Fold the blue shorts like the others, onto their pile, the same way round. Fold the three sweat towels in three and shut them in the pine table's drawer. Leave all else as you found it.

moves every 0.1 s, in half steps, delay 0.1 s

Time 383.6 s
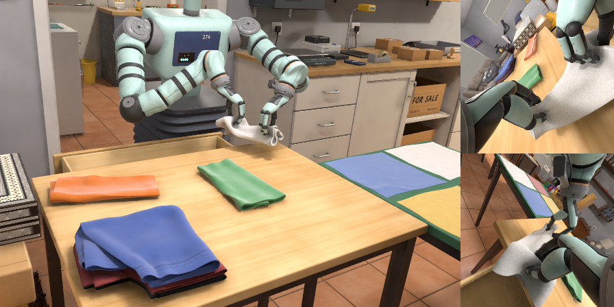C522 R506608597501600500580499440009t514529604i517550605m503550605e427601593 L533608576503600498561499579009t511469603i518448605m503446605e563585660

R454496507499472502500 L471496534502474501500
R455496506500472500500 L472496532502474501500
R454496503502472501500 L472496532503472499500
R456496500502472501500 L470496531503472499500
R459498499500472500500 L469498533502472501500
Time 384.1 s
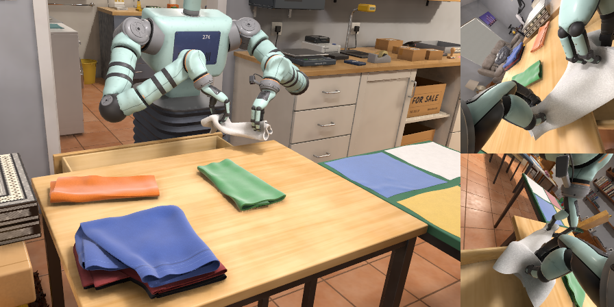C522 R494608598500600500593500464008t515529604i517550605m503550604e411601592 L526607585504600500538498592009t510469603i518449605m503446605e566588666

R460498497500472500500 L469498533502472501500
R460498497500472500500 L470498531503472499500
R461500495499472502500e459500511 L468498530504472498500
R461502495501472503500 L465500528503472499500
R463502496502474501500i500486495 L465502528503472499500
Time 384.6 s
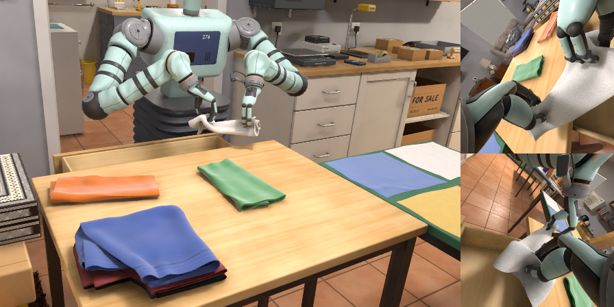C522 R483608596500600500599500490008t516530604i517550605m503549604e397600594 L517608593504600503512497599008t510469603i518449605m503446605e565589666

R465502496500474500500t499521491 L467502529504472498500
R466504494499472502500 L467502529503472499500
R468504495501472503500 L466502526503472499500
R472506497502472501500 L466506526504472498500
R474508494500472500500e485504510 L466510526504472498500
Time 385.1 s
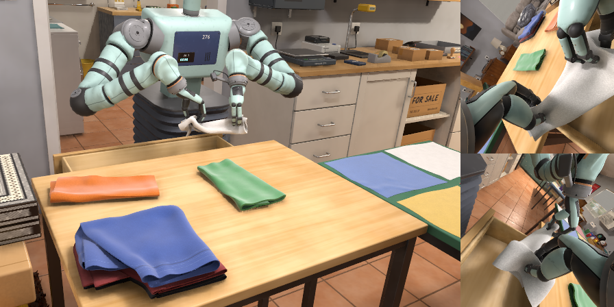C522 R473610595500600500599500516007t517530604i517551605m503549604e387599596 L507609600504600506486494599008t509469603i518449605m503447605e560590662

R474514489499472502500 L464512525504472498500
R477518488499472502500 L465516524504472498500m501507497
R481522489499472502500 L469522521504472498500e478484475
R485528491500472500500 L472526520503472499500e487470471
R490534494500478500500 L481532517503476499500t506482493e491472476
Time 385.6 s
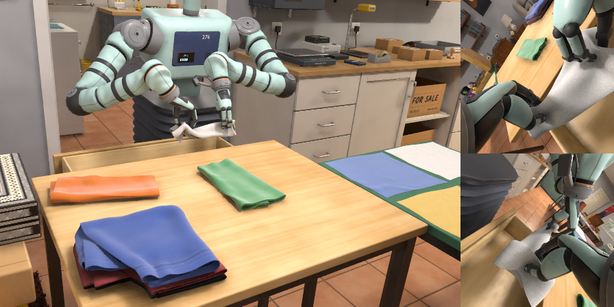C522 R467615591500600500591500542007t518530604i517551605m503549604e384599599 L498615606504599510460492591008t509469603i518450604m504447605e553589655

R495540497499484502500 L488540512503484499500e493486484
R498548499499490502500 L493548508503490499500e493510500
R498552499499494502500 L497552505500494500500
R499544502 L500544504500496500500m500508498
R500534504500498500500 L500534504
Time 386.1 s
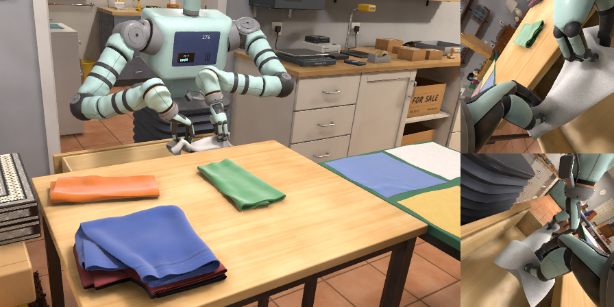C522 R466628590500600500585500552007t519530604i517551605m503549604e384605603 L495628608504599512449491586008t508469603i518450604m504447605e550588652

R499518502 L500518504
Li499512496
hold
hold
R499498502 L501498503t507481493i500512495m500508497
R497506501 L497506501
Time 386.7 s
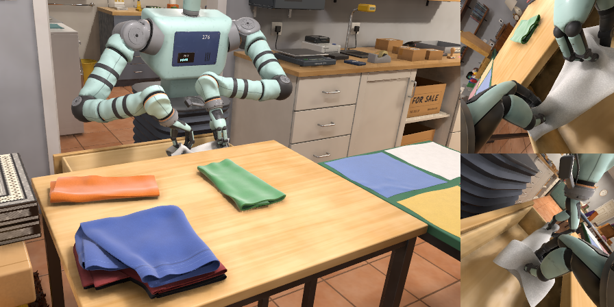C522 R466632590500600501585500553007t519530604i517551605m503549604e385607606 L495632608503599513449491586008t508469603i517451605m504447605e550591654

R496516500e505512515 L496516500
R492526498e504516521 L492524498
R490532497e502516520 L490532497
R489536496 L490538497t506480492
R489536496 L489536496
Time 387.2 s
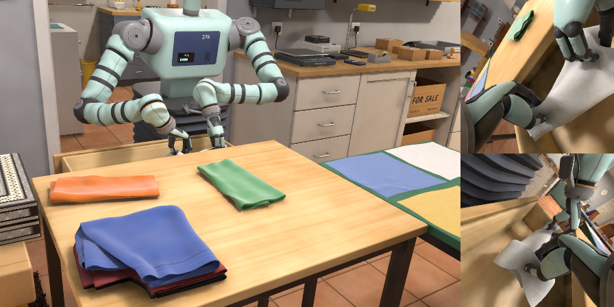C522 R464639589500600501585500553007t519530604i517551605m503549604e385610610 L493639607504599513449491586007t508469603i518451605m504447605e547593655

R489532496 L490532497
R490528497 L491530499
R494522499 L494522499
R496514500 L496514500
R497506501 L497506501
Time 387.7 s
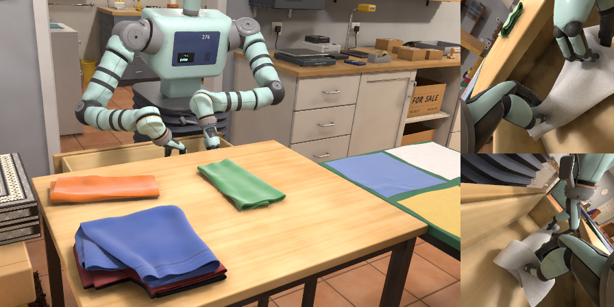C522 R461648588500600501585500552007t519530604i517551605m503549604e385613614 L491648605504599513449491586007t508469603i518451605m504447605e543596655

hold
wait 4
R502496501 L503498502
hold
R502496501 L502496504
hold
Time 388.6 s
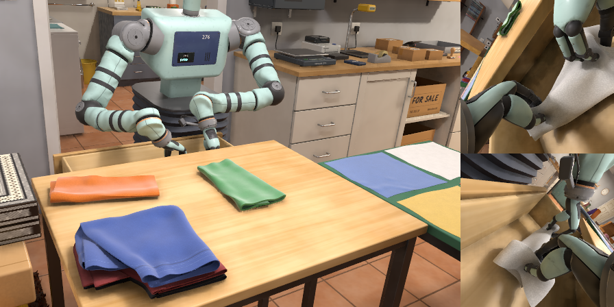C522 R461649587500600501585500552007t519530604i517551605m503549604e385613615 L491649605503599513449491586007t508469603i518451605m504447605e543597655

hold
R501502503 L502504504
R502510504 L504510505
R504516505 L506514506
R506518506 L508518507
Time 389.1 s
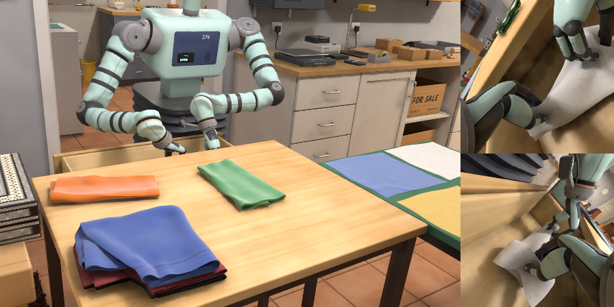C522 R462651588500600501585500552007t519530604i517551605m503549604e385613615 L491650605503599513449491586007t508469603i518451605m504447605e543597656

R510518506e516514512 L512520507
R512516507 L514518508
R514512508 L514514508
R514510508 L514510508
R512508507 L512506507
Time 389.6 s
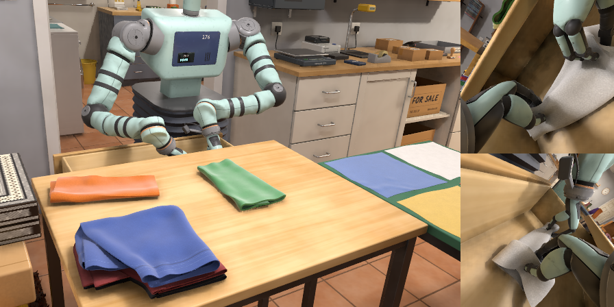C522 R465656589500600501585500553007t519530604i517551605m503549604e389616618 L494656607503599513449491586007t508469603i518451605m504447605e545599658

R509504505 L510504506
R505500503
hold
hold
R497498501t497519493i500486495 L501498503t506481493
R496498500t496517493i500487495 Lt506482493i499511496
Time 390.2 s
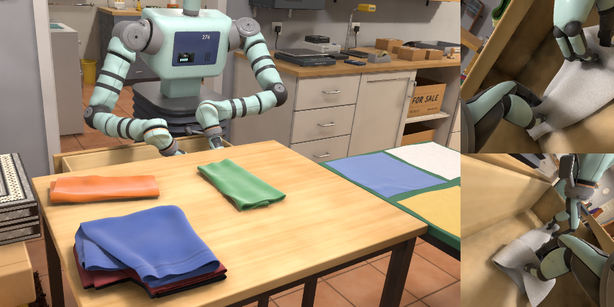C522 R466657590500600501585500552006t519531604i517551605m503549604e391617618 L496657607503599513449491586007t508469603i518451605m504447605e547599659

R496498500t496512495i500490496m500497499 Lt506487496i499508497m499506498
R496498500t495503499i500497499m500501501 Lt505498499i499501499m499502499
R496498500t494495500i500503500m500505501 L501500503t504506501i499495500m499499500
R497498498t494496500i500502500m500503500 Li499497500
R497498498t495492500i500506500m500507500 Lt503508500i499493500m500495499
